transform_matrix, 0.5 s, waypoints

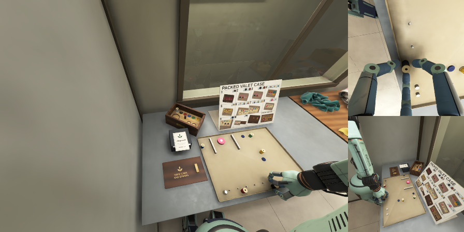R 211 -260 32, 9 2 -100, 91 -41 7, 31, tips 0 -24 146, 21 12 147, -20 12 147. Base. Camera 51 217 665, 66 6 -75, 9 -100 0
matrix: 0.407 0.909 0.087 0.211 0.912 -0.410 0.018 -0.260 0.052 0.072 -0.996 0.032; gripper: 0.031; thumb: 0.000 -0.024 0.146; index: 0.021 0.012 0.147; middle: -0.020 0.012 0.147
base: 0.000 0.000 0.000

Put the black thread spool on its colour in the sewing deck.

matrix: 0.407 0.909 0.088 0.210 0.912 -0.410 0.017 -0.260 0.052 0.073 -0.996 0.033; gripper: 0.020; thumb: 0.000 -0.018 0.147; index: 0.015 0.009 0.147; middle: -0.014 0.008 0.147
